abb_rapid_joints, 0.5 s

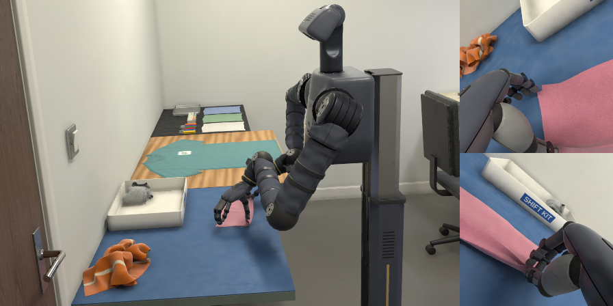R joints 17 79 -93 134 -53 -66 117, 312 -286 30, 41 1 -91, 91 1 41, 0, tips 16 38 123, 22 52 125, 4 53 125, -13 47 122, -28 50 109. L joints 30 3 -77 106 -9 -109 84, 381 -66 30, 2 2 -100, -98 -20 -2, 85, tips 16 3 124, 21 -95 125, 4 -99 125, -12 -98 121, -27 -93 108. Torso joints 732. Base. Camera 372 1731 748, 0 -97 -26, -100 1 -6
T_ROB_R: MoveAbsJ [16.6,79.4,-92.5,134.2,-52.8,-66.3,117.2], vmax, fine, tool0;
T_ROB_R: g_MoveTo 0.0;
T_ROB_R: Set_thumb [15.9,37.7,123.1];
T_ROB_R: Set_index [21.7,52.3,125.1];
T_ROB_R: Set_middle [3.9,53.0,124.6];
T_ROB_R: Set_ring [-12.7,47.3,121.7];
T_ROB_R: Set_little [-27.7,49.7,109.3];
T_ROB_L: MoveAbsJ [29.5,3.0,-77.1,105.7,-9.4,-108.6,83.7], vmax, fine, tool0;
T_ROB_L: g_MoveTo 85.1;
T_ROB_L: Set_thumb [15.6,2.9,124.2];
T_ROB_L: Set_index [21.3,-95.5,125.5];
T_ROB_L: Set_middle [4.1,-98.9,125.4];
T_ROB_L: Set_ring [-12.4,-98.2,121.4];
T_ROB_L: Set_little [-27.0,-93.1,107.7];
Set_torso [731.8];
Set_base [0.0,0.0,0.0];

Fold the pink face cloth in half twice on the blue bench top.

T_ROB_R: MoveAbsJ [16.6,79.4,-92.5,134.2,-52.8,-66.3,117.3], vmax, fine, tool0;
T_ROB_R: Set_thumb [16.5,50.8,118.1];
T_ROB_R: Set_index [20.6,43.8,121.7];
T_ROB_R: Set_middle [4.2,49.1,122.7];
T_ROB_R: Set_little [-27.6,50.2,109.4];
T_ROB_L: MoveAbsJ [29.2,0.0,-77.6,103.9,-10.7,-113.4,84.4], vmax, fine, tool0;
T_ROB_L: g_MoveTo 76.1;
T_ROB_L: Set_thumb [14.8,-5.5,124.5];
T_ROB_L: Set_index [21.2,-92.3,125.6];
T_ROB_L: Set_middle [4.1,-94.7,125.4];
T_ROB_L: Set_ring [-12.4,-91.0,121.4];
T_ROB_L: Set_little [-27.6,-92.9,108.5];
